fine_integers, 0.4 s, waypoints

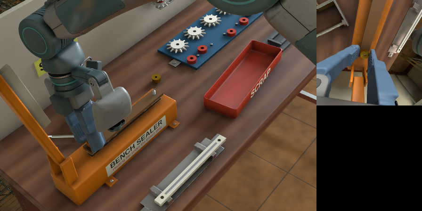R 488 384 94, -19 -7 -98, -89 -41 20, 27. Base. Camera -109 459 740, 68 -24 -69, -41 -91 -8
48794,38393,9384,25047,-15989,-1827,2681,0,0,0

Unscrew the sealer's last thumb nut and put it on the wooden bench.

49430,36301,9535,25199,-16180,-2244,2681,-9,1,0
